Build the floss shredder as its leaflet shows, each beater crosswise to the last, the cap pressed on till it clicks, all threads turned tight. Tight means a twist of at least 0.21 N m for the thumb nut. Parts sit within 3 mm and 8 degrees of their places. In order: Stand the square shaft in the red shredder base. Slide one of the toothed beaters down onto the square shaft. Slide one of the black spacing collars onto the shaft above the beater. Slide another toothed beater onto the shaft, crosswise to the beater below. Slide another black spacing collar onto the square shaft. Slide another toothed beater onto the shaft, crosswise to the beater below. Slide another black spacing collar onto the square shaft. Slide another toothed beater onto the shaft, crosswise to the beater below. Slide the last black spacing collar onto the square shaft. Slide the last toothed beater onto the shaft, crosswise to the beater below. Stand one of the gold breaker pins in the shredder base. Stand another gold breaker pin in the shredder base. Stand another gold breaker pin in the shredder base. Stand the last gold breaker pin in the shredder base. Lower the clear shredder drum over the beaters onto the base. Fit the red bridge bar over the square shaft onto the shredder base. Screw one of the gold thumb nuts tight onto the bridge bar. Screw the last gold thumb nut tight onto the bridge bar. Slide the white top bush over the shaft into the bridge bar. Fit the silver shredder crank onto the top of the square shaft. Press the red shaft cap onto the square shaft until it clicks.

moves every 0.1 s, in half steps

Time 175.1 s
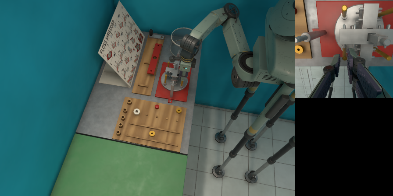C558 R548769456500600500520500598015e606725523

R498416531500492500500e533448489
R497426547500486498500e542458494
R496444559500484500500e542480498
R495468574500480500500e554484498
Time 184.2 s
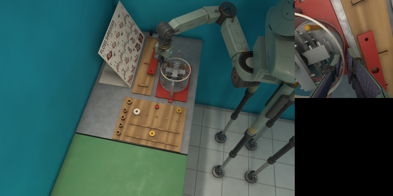C558 R522777481501600499417502556014e602723522

hold
R500494500
R500466500
R500438500500500500503
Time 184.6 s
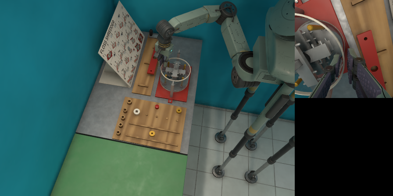C558 R522773481501600499417502556014e602722522

R497434508500496500500
R491452524500492500516
R482484545498484500500
R477512562496476503521
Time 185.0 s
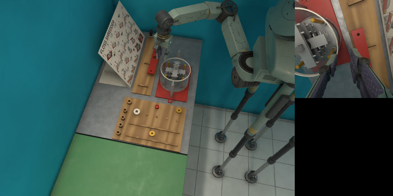C558 R520765488501600498413502549032e602719521

R472542575496472503500
R471562579498472502516
R471574577498472502500
R474576572497474505513
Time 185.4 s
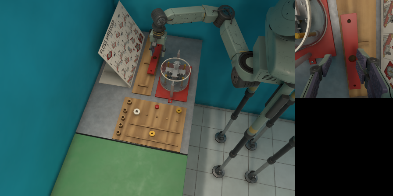C558 R514778503500600495405502531053e601729523

R478566560497478505500
R484550545498484502500
R490528526502490502500
R495510509
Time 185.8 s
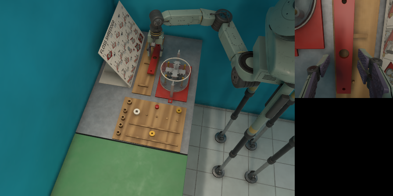C558 R511786511499600494402501521058e601736524

hold
R500500500500500500500
hold
hold
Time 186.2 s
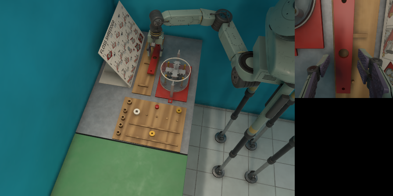C558 R511786511499600494402501521058e601736524

R500516498
R500534498
R500536498
R500528498
